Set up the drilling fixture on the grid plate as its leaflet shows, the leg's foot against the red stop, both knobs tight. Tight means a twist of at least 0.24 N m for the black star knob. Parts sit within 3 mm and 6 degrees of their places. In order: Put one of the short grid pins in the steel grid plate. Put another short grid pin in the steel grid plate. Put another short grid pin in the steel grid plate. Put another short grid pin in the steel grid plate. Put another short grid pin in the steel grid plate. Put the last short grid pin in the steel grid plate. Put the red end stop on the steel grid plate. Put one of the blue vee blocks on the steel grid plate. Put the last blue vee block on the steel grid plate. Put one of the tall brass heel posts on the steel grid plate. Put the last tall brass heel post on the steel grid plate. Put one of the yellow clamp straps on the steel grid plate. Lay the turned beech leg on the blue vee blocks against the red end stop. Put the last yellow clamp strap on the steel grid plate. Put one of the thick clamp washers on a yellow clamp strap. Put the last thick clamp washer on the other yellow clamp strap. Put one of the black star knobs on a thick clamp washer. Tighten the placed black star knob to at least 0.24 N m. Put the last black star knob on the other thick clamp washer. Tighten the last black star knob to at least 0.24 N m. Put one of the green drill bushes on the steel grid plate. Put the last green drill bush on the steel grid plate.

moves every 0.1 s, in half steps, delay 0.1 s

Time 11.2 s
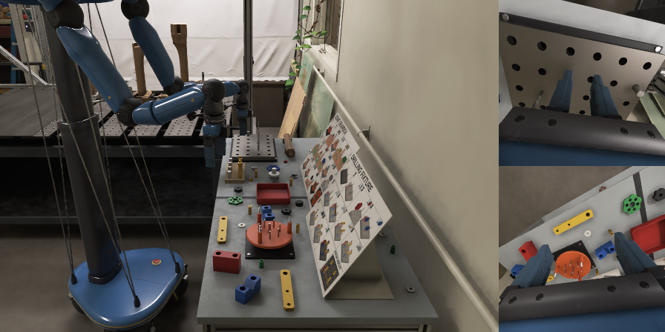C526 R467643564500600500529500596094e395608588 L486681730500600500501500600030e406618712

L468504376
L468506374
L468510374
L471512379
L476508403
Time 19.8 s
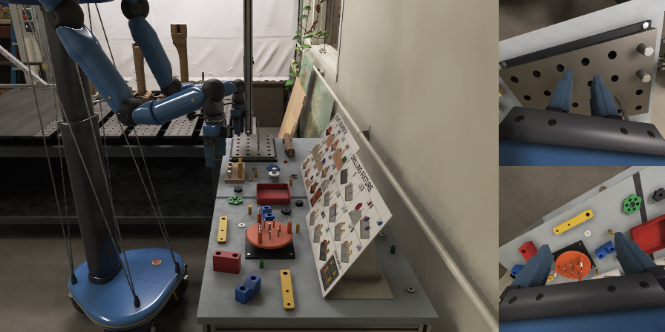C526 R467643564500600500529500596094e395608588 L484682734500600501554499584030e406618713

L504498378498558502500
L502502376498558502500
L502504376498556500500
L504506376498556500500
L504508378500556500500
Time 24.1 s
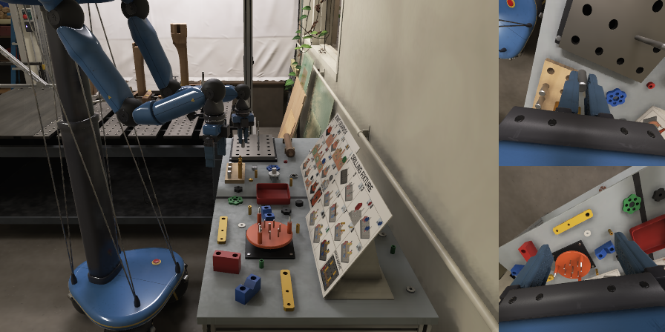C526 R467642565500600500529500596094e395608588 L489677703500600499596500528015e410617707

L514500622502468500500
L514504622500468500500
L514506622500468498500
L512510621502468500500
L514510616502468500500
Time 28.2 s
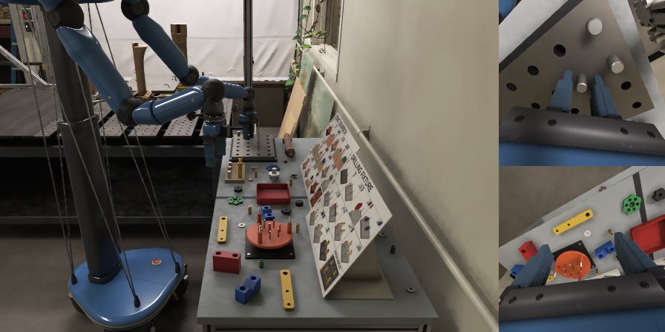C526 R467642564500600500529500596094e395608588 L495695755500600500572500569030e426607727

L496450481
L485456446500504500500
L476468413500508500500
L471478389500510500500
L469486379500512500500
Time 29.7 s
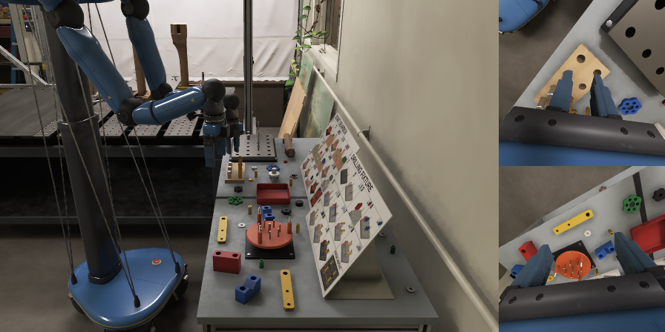C526 R467643564500600500529500596094e395608588 L476684676500600501587499550030e399620700

L494506478
L499506494
L500504500
hold
L500500500
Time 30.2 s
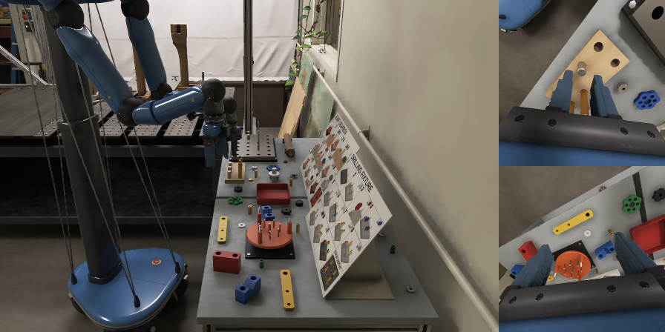C526 R467642565500600500529500596094e395608588 L474685671500600500587500549030e400620699

hold
hold
L500518500
L500536500
L498544500
L498542500
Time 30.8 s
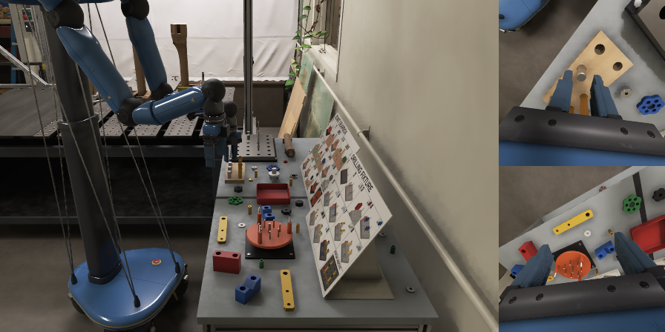C526 R467642564500600500529500596094e395608588 L475692671500600500587500549030e401620699

L500530500
L500516500
hold
hold
L500500500500500500470
hold
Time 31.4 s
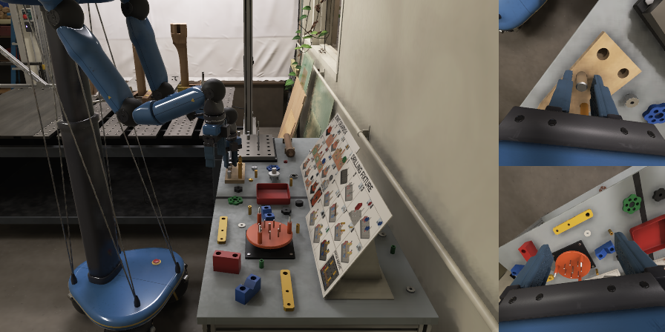C526 R467642564500600500529500596094e395608588 L474696671500600500587500549030e401619699

hold
hold
hold
hold
hold
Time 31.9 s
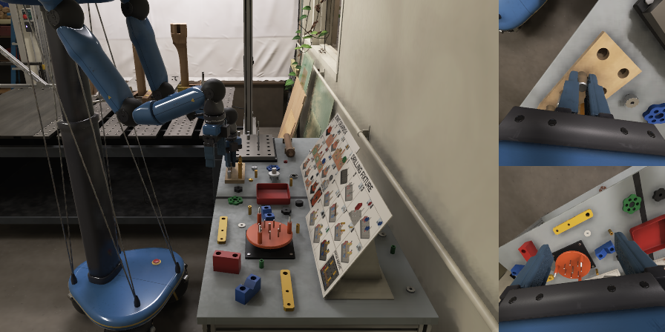C526 R467643564500600500529500596094e395608588 L475697671500600500587500549015e402619699

hold
L498472500
L498446500
L500438502
L500440508
L504450538500490502500
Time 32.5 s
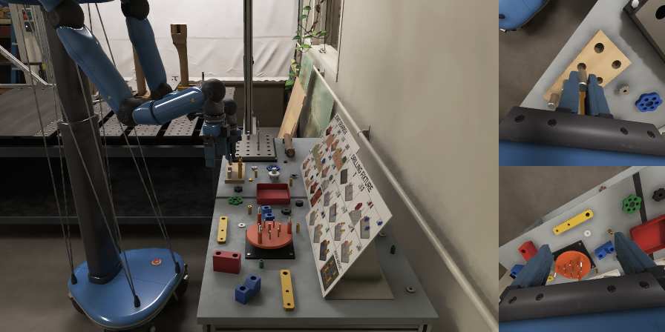C526 R467643564500600500529500596094e395608588 L475684672501600500587500549015e399620700

L507466573500480502500
L510478603500472500500
L511486617502468500500
L512490621502468500500
L512492623502468500500
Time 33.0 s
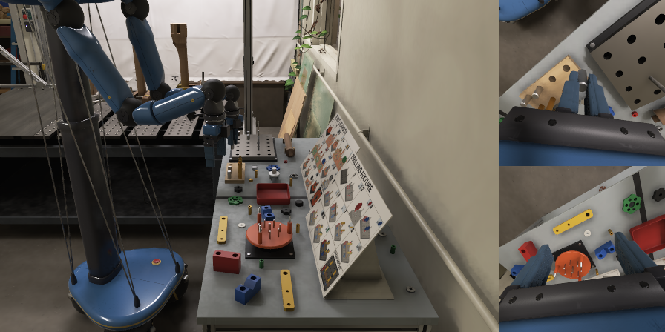C526 R467642565500600500529500596094e395608588 L477678699500600499572501570015e398621706

L512496623502468500500
L512500621502468498500
L512504621502468498500
L512508621500468500500
L514510622500468500500
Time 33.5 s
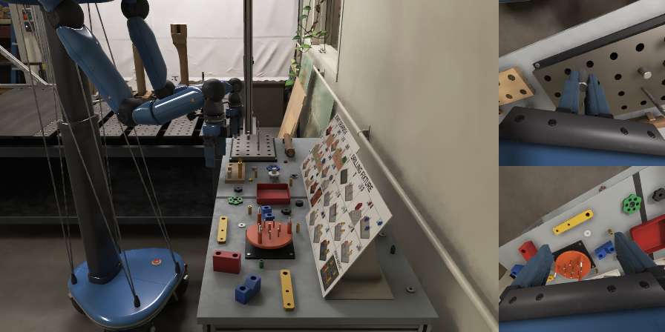C526 R467643564500600500529500596094e395608588 L480678733500600499547501588015e403619714

L511510617502468500500
L510506594502474500500
L508502565502482500500
L503504533
L500506510502498498500
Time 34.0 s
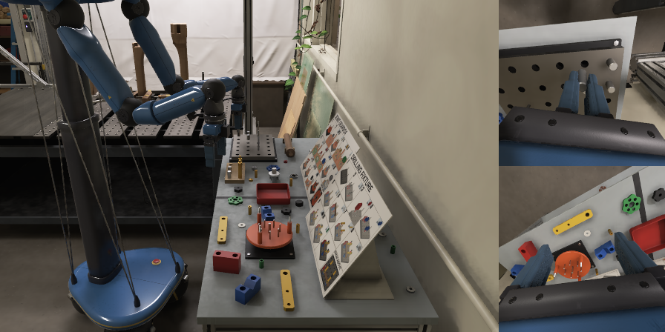C526 R467642565500600500529500596094e395608588 L482680756500600499528501596015e410616722

L500504500
hold
hold
hold
L500524500
L500548500
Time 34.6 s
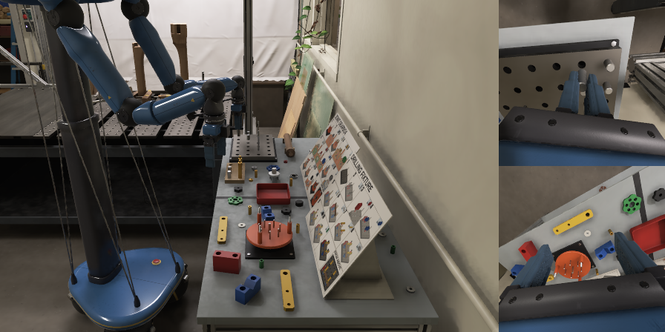C526 R467643564500600500529500596094e395608588 L483682756500600500527500596015e410616722

L500542498
L500526500
L500520500
L500520500
L500520500
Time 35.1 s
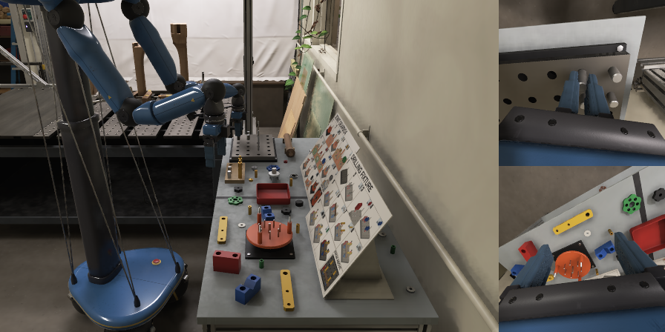C526 R467643564500600500529500596094e395608588 L483692756500600500527500596015e412615723

L500520500
L500512500
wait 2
L498502500500500500515
hold
L500502500
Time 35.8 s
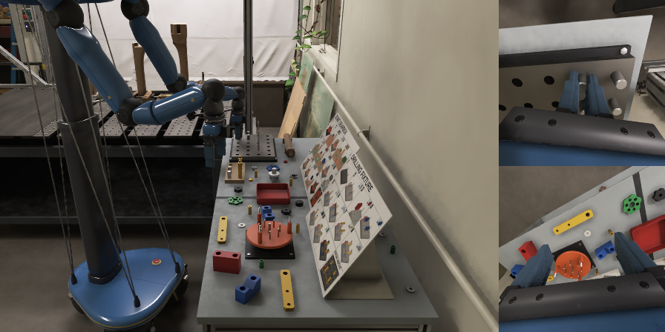C526 R467643564500600500529500596094e395608588 L483695756500600500527500596015e413615723

hold
hold
hold
hold
hold
L498484500
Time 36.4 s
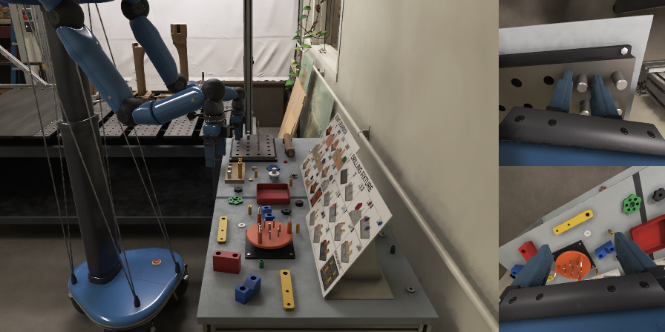C526 R467643564500600500529500596094e395608588 L483695756500600500527500596030e413615723

L498460500
L498452481500498500500
L495458446500496500500
L492468414500494500500
L489478391500492502500
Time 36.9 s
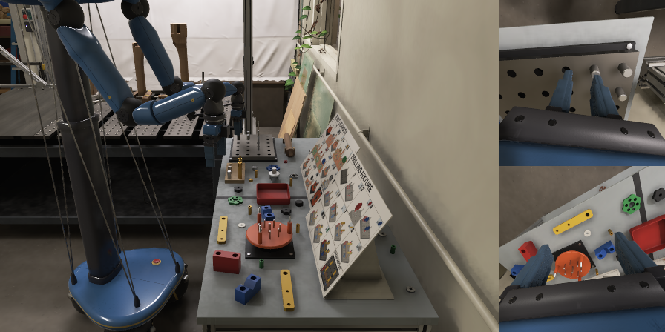C526 R467642565500600500529500596094e395608588 L482685745501600500525499597030e407618717

L489486381498490502500
L489490381498490500500
L489494381500490500500
L489496379500490500500
L488498379498490500500
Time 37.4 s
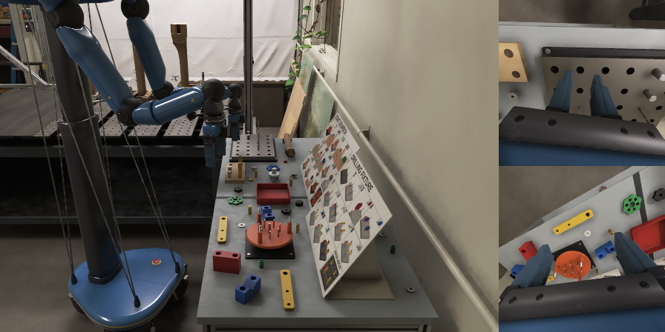C526 R467643564500600500529500596094e395608588 L479682712500600501516499599030e399620708

L487502381498490502500
L489504379498490502500
L489504379498490500500
L489508381498492500500
L489510381498492500500
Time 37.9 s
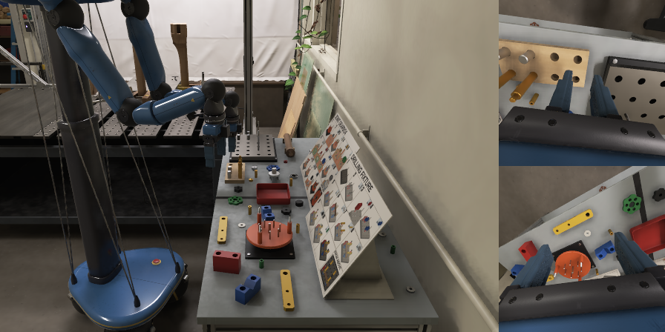C526 R467643564500600500529500596094e395608588 L476683678500600501507499600030e399620701

L490508394498492500500
L493502419498492500500
L497502450
L498506479
L499506496
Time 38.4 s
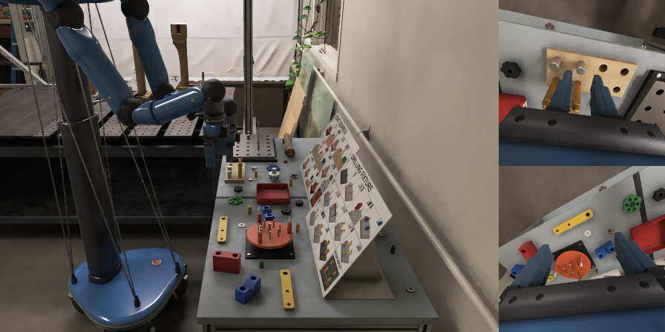C526 R467643564500600500529500596094e395608588 L474685660500600500501500600030e403619695

hold
hold
L500500500
hold
L500510500
L500528502
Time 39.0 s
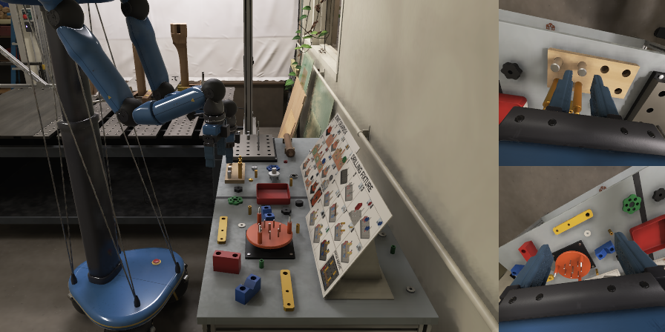C526 R467643564500600500529500596094e395608588 L474685660500600500502500600030e403618695

L500540502
L500544500
L500536500
L500522500500500500500
L500510500
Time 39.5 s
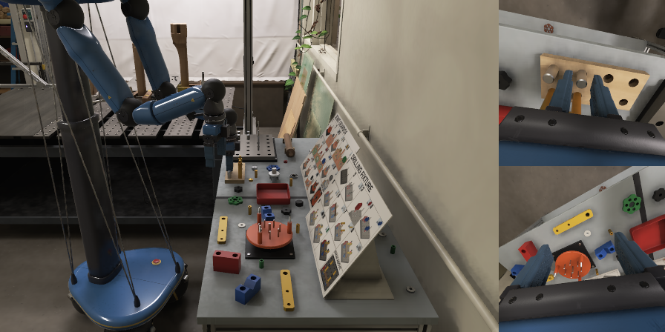C526 R467643564500600500529500596094e395608588 L474696660500600500502500600030e405618694

hold
hold
L498500502500500500470
hold
L500500500
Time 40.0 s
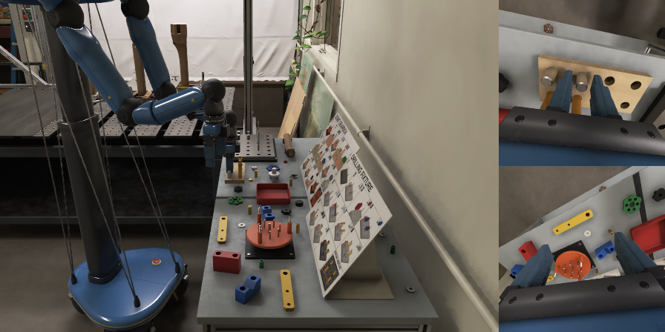C526 R467643564500600500529500596094e395608588 L474696660500600500502500600030e405618694

hold
hold
hold
hold
hold
L500472500
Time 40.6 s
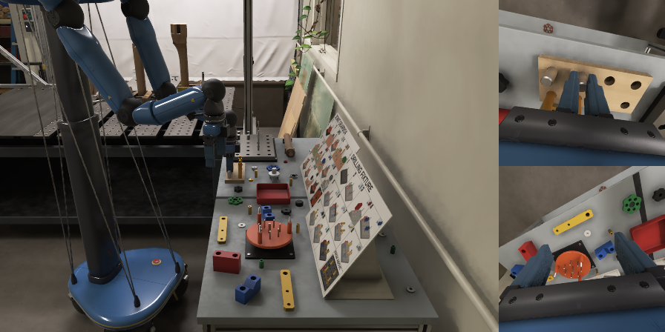C526 R467643564500600500529500596094e395608588 L474696660500600500502500600015e405618694

L500446500
L498436500
L501438506500498500500
L514450540500484500500
L527464575500470502500
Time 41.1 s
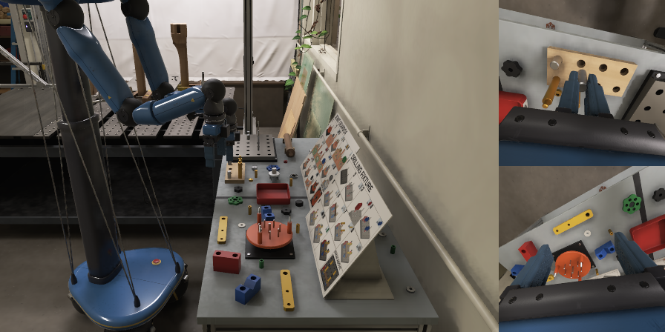C526 R467643564500600500529500596094e395608588 L476681664501600500496500600015e402619697

L537474602500460502500
L542484618502454500500
L543494622502452500500
L543500622502452500500
L543506622502454498500
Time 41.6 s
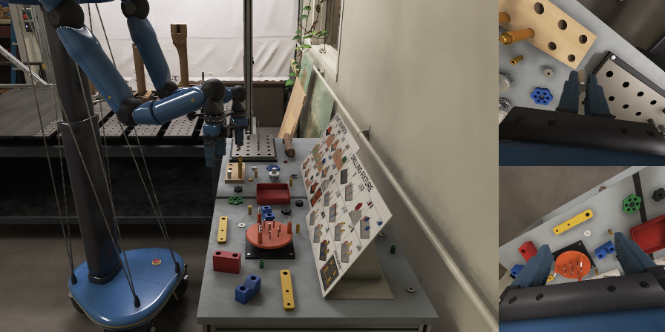C526 R467642565500600500529500596094e395608588 L487677695499600499455500589015e407618704

L542512616502454498500
L535510594502462498500
L524504567500474500500
L513506536500486500500
L504508511
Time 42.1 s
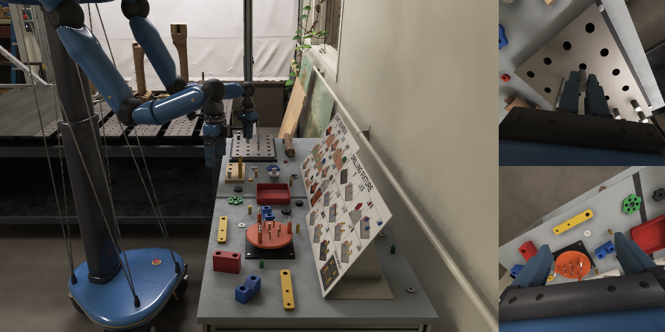C526 R467643565500600500529500596094e395608588 L494680718499600499430500572015e415615711

hold
hold
hold
hold
L500526500
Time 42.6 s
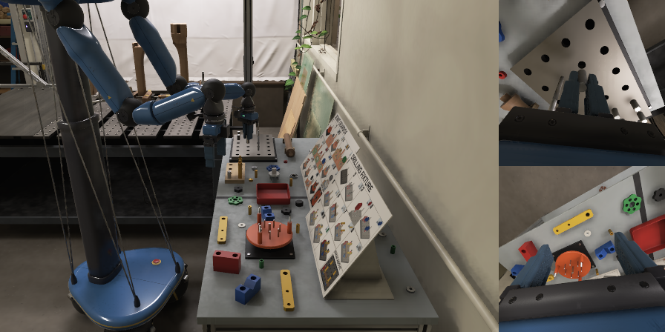C526 R467643564500600500529500596094e395608588 L494681718500600500430500572015e415615711

L500550500
L500544500
L500526500500500498500
L500520500
L498520500
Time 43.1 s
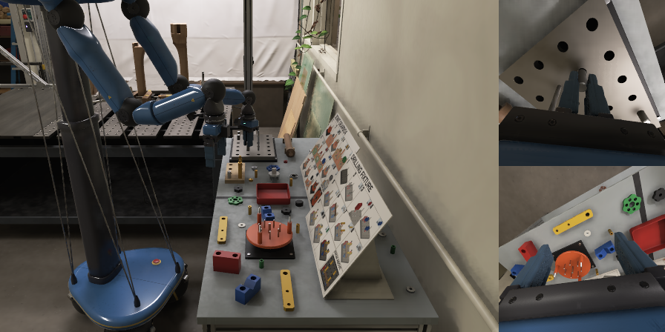C526 R467643564500600500529500596094e395608588 L495691718500600500430500572015e417614711

L500520500
L500518500
L500510500
hold
hold
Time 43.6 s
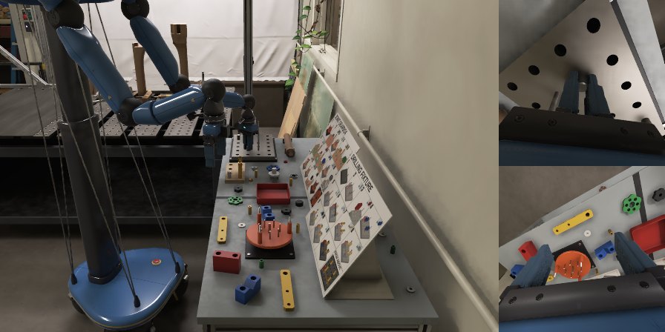C526 R467642564500600500529500596094e395608588 L495695718500600500430500572015e418614711

L498502500500500500515
hold
hold
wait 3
L500498500
hold
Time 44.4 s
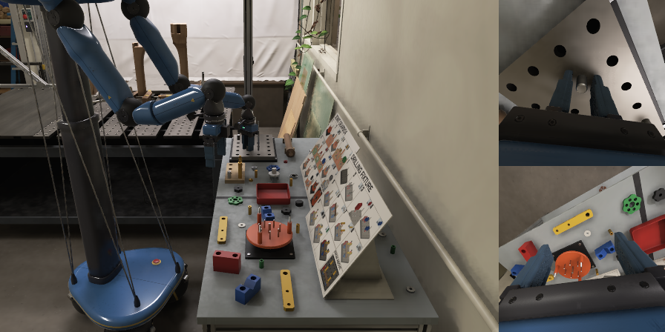C526 R467643564500600500529500596094e395608588 L494695717500600500430500572030e418614711

L500484500
L500462500
L487450483500504500500
L465454454500512500500
L447466425500518500500
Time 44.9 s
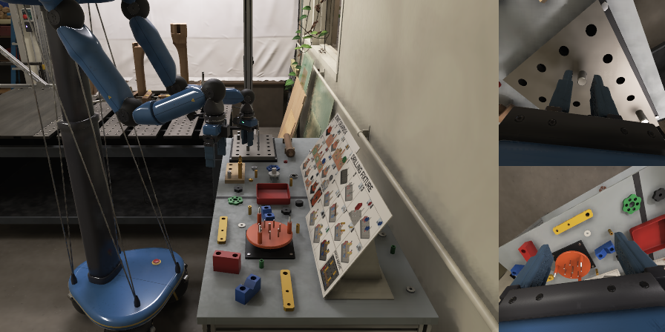C526 R467643565500600500529500596094e395608588 L491686713500600500433500575030e412616709

L440476401500522500500
L440486389500526500500
L448492382500528502500
L457498378500528502500
L468502376500526502500
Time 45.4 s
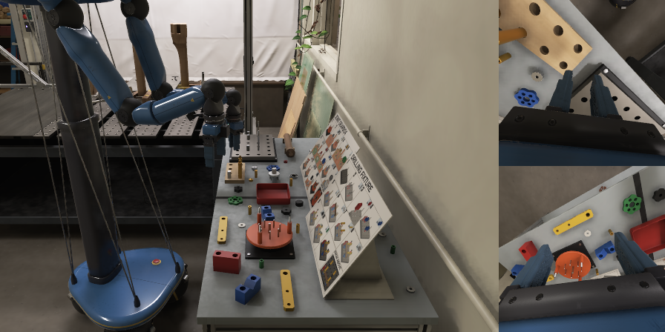C526 R467642564500600500529500596094e395608588 L477682682500600501453500588030e399620702

L478508374498526502500
L487512372498526500500
L494510386498522500500
L501504412500518500500
L504502444500512500500
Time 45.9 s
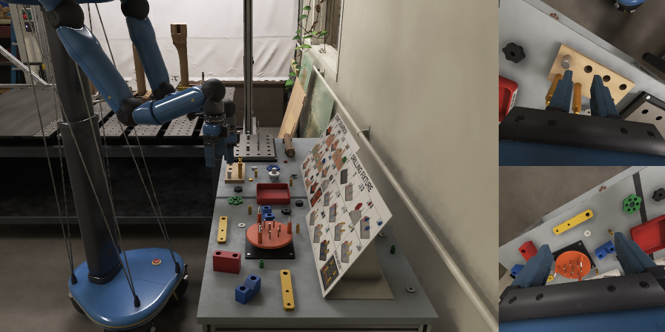C526 R467643564500600500529500596094e395608588 L474684651500600501473499596030e405617692

L501506476
L499506496
L500502502
L500500502498500500500
hold
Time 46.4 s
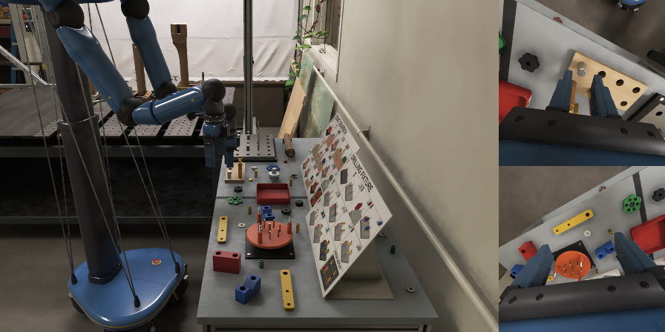C526 R467642565500600500529500596094e395608588 L474685648500600500475500597030e406617690

hold
L500518500
L500538500
L500544500
L500542500
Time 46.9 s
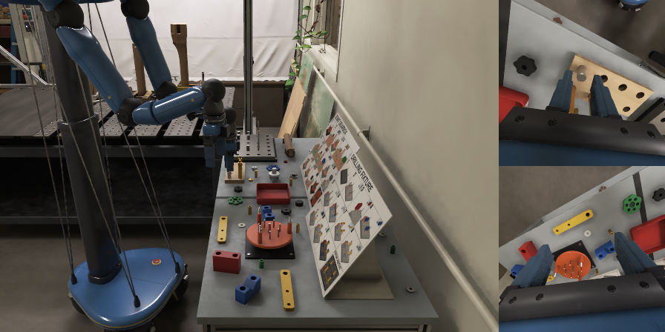C526 R467643564500600500529500596094e395608588 L474692648500600500475500597030e407616689

L500530500
L500516500
hold
hold
L498500500500500500470
hold
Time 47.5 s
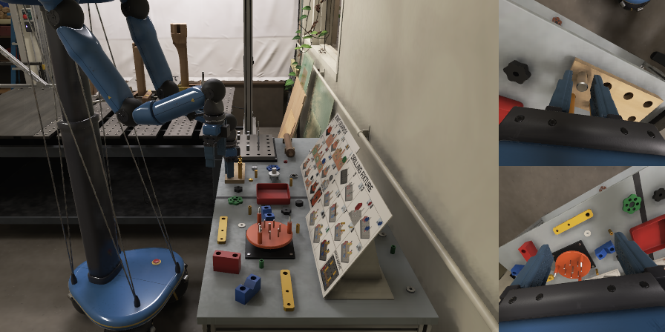C526 R467643564500600500529500596094e395608588 L474696648500600500475500597030e409616689

L500500500
hold
hold
hold
hold
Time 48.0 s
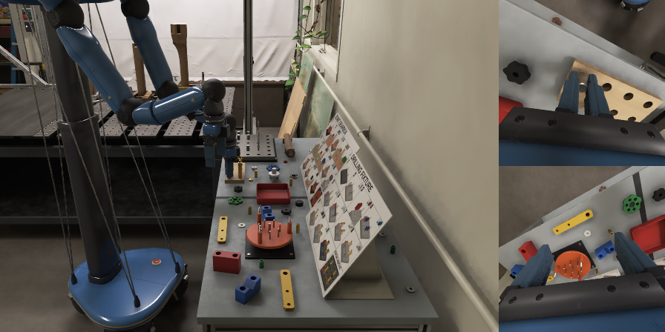C526 R467643564500600500529500596094e395608588 L474697648500600500475500597015e409616689

hold
L500472500
L500444500
L498436502
L498440508
L504452538
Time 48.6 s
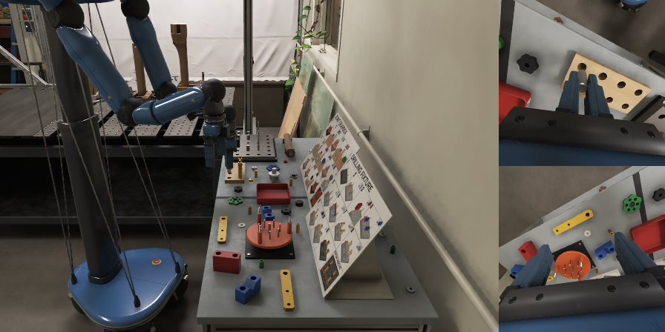C526 R467643564500600500529500596094e395608588 L474683649501600500475500597015e406617691

L509466574
L511476599
L514484614
L515490620
L513496619
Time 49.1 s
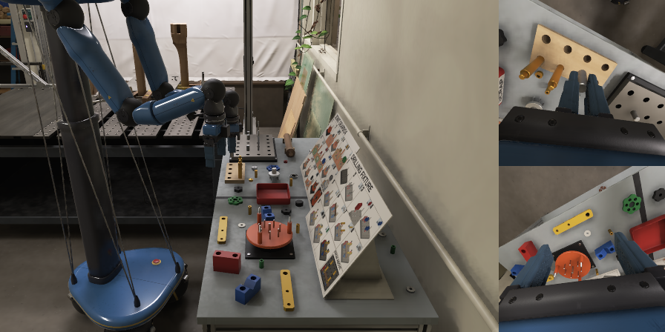C526 R467642565500600500529500596094e395608588 L477677676500600499475501597015e401620700

L513502619
L513506619
L513510618
L514512614
L511508592
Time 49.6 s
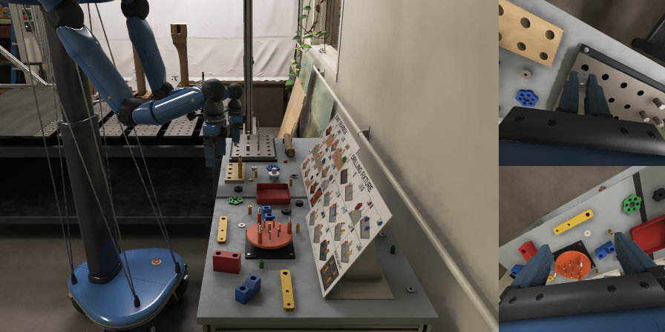C526 R467643564500600500529500596094e395608588 L481679709500600499475501597015e401620708

L508504565
L505506534
L502508509
hold
hold
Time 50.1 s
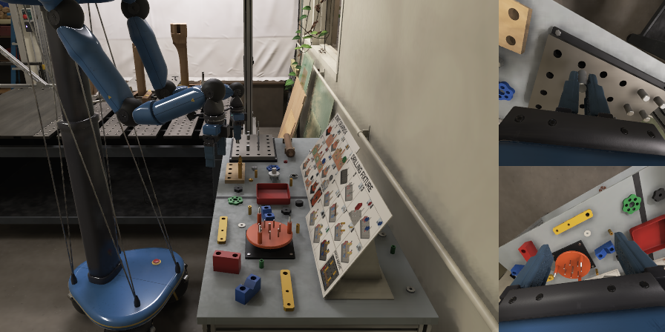C526 R467643564500600500529500596094e395608588 L482681718500600500475500597015e402619710

hold
hold
L498526502
L498550502
L500542500
L500526500
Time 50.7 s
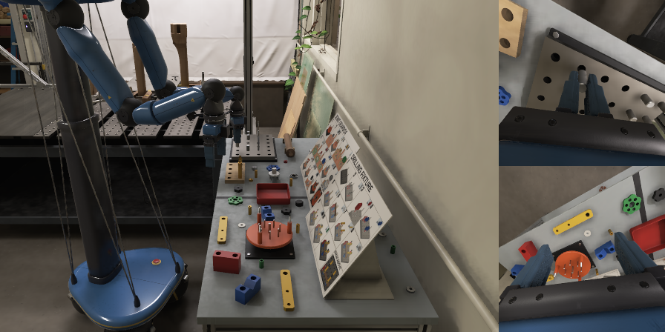C526 R467642565500600500529500596094e395608588 L481688718500600500475500597015e403619710

L500520500
L500520500
L498522500
L500520500
L500510500
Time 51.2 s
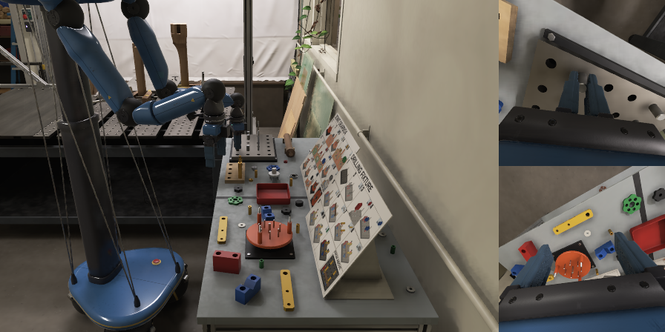C526 R467643564500600500529500596094e395608588 L482694718500600500475500597015e404619710

hold
hold
L500502500500500500515
hold
hold
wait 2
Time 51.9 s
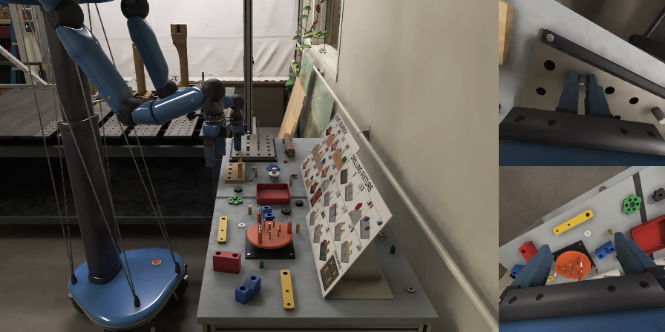C526 R467643564500600500529500596094e395608588 L482695718500600500475500597029e404619710

hold
hold
hold
L498484500
L500460500
L499448484
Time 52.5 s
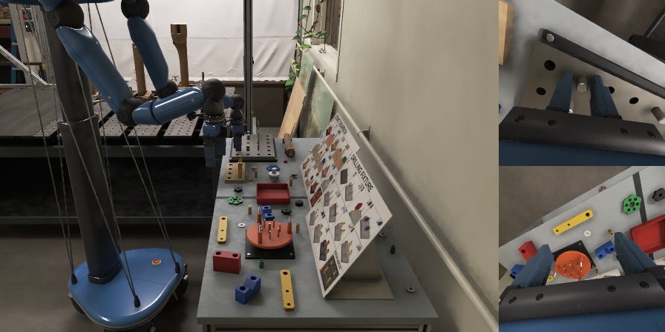C526 R467643564500600500529500596094e395608588 L482693718500600500475500597030e403619710

L496448452500502500500
L492452423
L490458404500504502500
L491464392
L492470388500504500500
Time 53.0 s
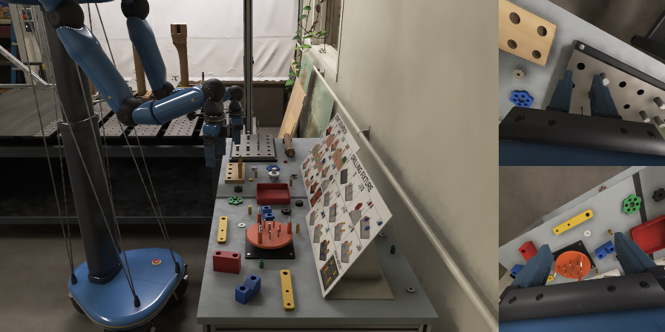C526 R467642564500600500529500596094e395608588 L480679699500600500478500597030e401620705

L492472388
L492474388498504502500
L492480388498504502500
L490488387498504500500
L490494385500504500500
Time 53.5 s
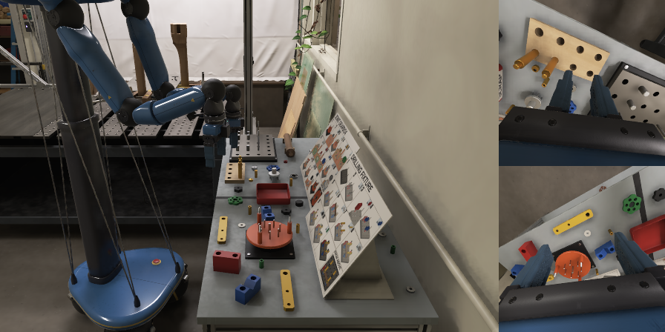C526 R467642565500600500529500596094e395608588 L478673668500600500481500598030e404618696

L492500386500504500500
L493502400498504500500
L494504425
L495504456
L498500483
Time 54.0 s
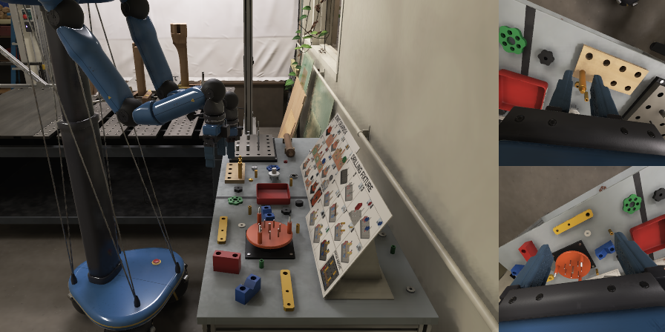C526 R467643564500600500529500596094e395608588 L476673641500600501484499599030e410615686

hold
L500500500
hold
hold
hold
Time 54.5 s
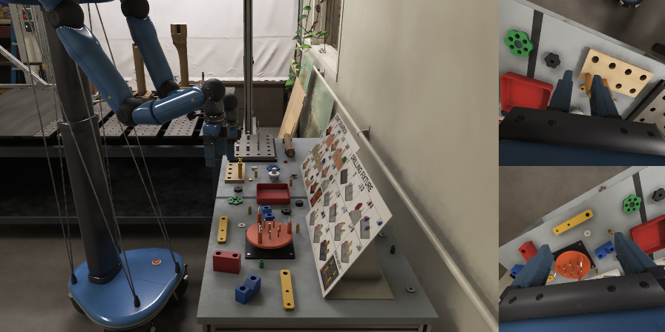C526 R467642565500600500529500596094e395608588 L476673640500600500484500599030e410614686

hold
B502498498
B506493494
B510489490
B514485486
